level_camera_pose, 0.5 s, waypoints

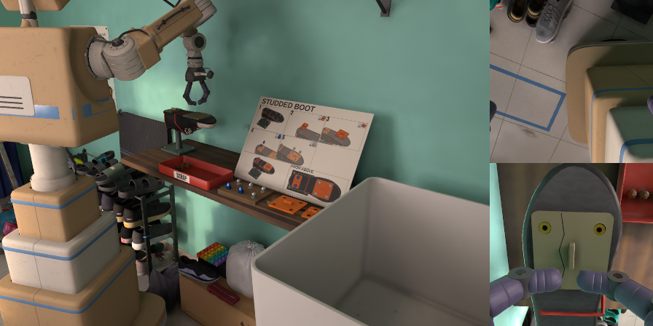R -184 308 1455, 0 100 0, -65 0 -76, 10, tips 0 -15 129, 0 12 129. L -741 543 1419, 0 100 0, 97 0 -26, 126, tips 0 75 146, 0 -74 147. Base. Camera 1269, 0 35 94, 100 0 0
R454577614500600500435500424010t500500500i500500500 L315636605500600500597500474126t500500500i500500500 B500500500

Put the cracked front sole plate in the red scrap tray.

R454581614500600500436500424015t500499501i500504502
